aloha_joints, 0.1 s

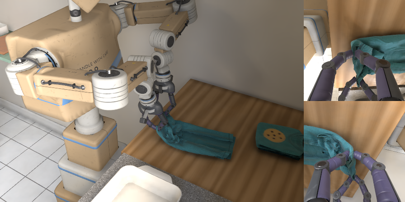R joints 98 4 -99 106 -68 -4 9, 332 -7 956, 10 23 -97, -99 -5 -11, 1, tips 0 -14 145, 0 4 147. L joints 103 13 -105 118 -69 -3 17, 326 93 956, 11 -11 -99, 99 5 11, 0, tips 0 8 146, 0 -8 148. Torso joints 544. Base. Camera 693 -826 1720, -34 74 -58, 91 42 0
[1.798, 0.226, -1.824, 2.068, -1.212, -0.052, 0.304, 0.00, 0.000, 0.008, 0.146, 0.000, -0.008, 0.148, 1.705, 0.068, -1.734, 1.855, -1.186, -0.076, 0.152, 0.01, 0.000, -0.014, 0.145, 0.000, 0.004, 0.147, 0.544, 0.000, 0.000, 0.000]

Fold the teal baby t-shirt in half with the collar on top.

[1.819, 0.230, -1.819, 2.055, -1.220, -0.062, 0.287, 0.00, 0.000, -0.026, 0.122, 0.000, 0.039, 0.109, 1.724, 0.075, -1.729, 1.841, -1.186, -0.083, 0.130, 0.00, 0.000, 0.019, 0.126, 0.000, -0.040, 0.109, 0.544, 0.000, 0.000, 0.000]
